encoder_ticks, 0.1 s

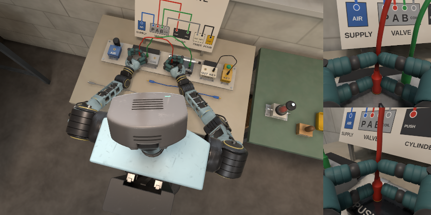R joints 28 6 -58 50 40 26 80, 598 54 81, 81 59 0, 59 -81 0, 0, tips 19 -7 108, 19 8 108, -19 12 108, -19 -12 108. L joints 9 29 -35 71 52 26 72, 600 230 81, 98 -21 0, -21 -98 0, 0, tips 19 8 108, 19 -7 108, -19 -12 108, -19 11 108. Torso joints 805. Base. Camera 1 -36 1136, 27 6 -96, 24 -97 0
2361,2112,1384,2622,2506,2343,2960,0,19,-7,108,19,8,108,-19,12,108,-19,-12,108,2145,2377,1650,2860,2636,2348,2865,0,19,8,108,19,-7,108,-19,-12,108,-19,11,108,805,0,0,2048

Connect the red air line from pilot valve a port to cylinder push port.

2362,2112,1382,2620,2506,2345,2963,18,19,-18,109,19,20,109,-19,20,109,-19,-20,109,2146,2378,1648,2858,2635,2350,2867,19,19,19,109,19,-19,109,-19,-19,109,-19,19,109,805,0,0,2048
